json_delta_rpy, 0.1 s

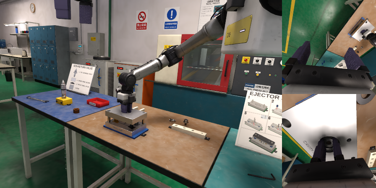R 501 -259 111, 0 0 -100, -57 -82 0, 22. L 567 133 521, 4 -4 -100, -8 -100 4, 94. Base. Camera 289 629 439, 15 -96 -24, -98 -16 6

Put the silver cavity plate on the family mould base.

{"right": {"position": {"x": -0.4, "y": -0.3, "z": -1.8}, "grip": 0.38}}
